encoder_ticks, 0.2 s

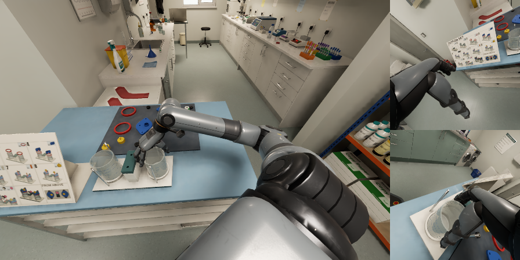R joints 25 54 -28 121 81 -73 -30, 485 -125 130, 0 0 -100, 16 99 0, 96, tips 17 -12 122, 29 106 123, 6 107 125, -13 40 67. L joints -25 71 66 128 90 -97 16, 370 481 398, 0 0 -100, -100 0 0, 96, tips 17 13 122, 29 -106 123, 6 -107 125, -18 -107 121. Torso joints 726. Base. Head -38 45. Camera 114 -50 624, 56 -44 -71, -62 -79 0
2336,2662,1729,3426,2972,1215,1705,96,17,-12,122,29,106,123,6,107,125,-13,40,67,1767,2852,2794,3500,3071,947,2228,96,17,13,122,29,-106,123,6,-107,125,-18,-107,121,726,0,0,2048,1615,2560

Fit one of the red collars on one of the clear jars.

2350,2672,1749,3440,2994,1195,1723,96,17,-13,123,29,107,123,6,106,125,-13,40,67,1767,2851,2794,3500,3071,946,2228,96,17,13,122,29,-106,123,6,-107,125,-18,-107,121,726,0,0,2048,1616,2560
